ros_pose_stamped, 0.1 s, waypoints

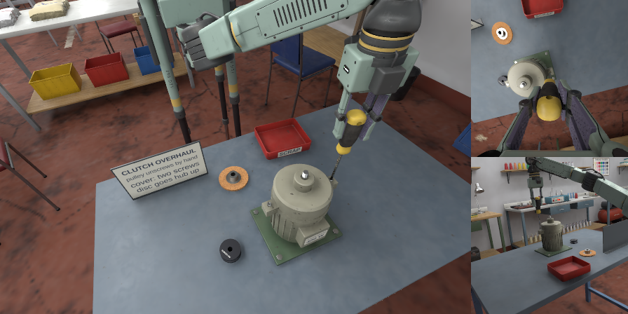R 819 166 327, 0 0 -100, 22 97 0, 31. Base. Camera 1074 -124 628, -66 16 -74, 32 95 -8
pose: {position: {x: 0.8189, y: 0.1665, z: 0.3274}, orientation: {x: 0.113, y: 0.994, z: -0.002, w: 0.002}}
gripper: {position: 0.0308}
base: {forward: 0.0000, left: 0.0000, turn_left: 0.000}

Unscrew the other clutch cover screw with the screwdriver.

pose: {position: {x: 0.8204, y: 0.1678, z: 0.3233}, orientation: {x: -0.122, y: 0.993, z: -0.001, w: 0.002}}
gripper: {position: 0.0216}
base: {forward: -0.0003, left: -0.0004, turn_left: 0.000}
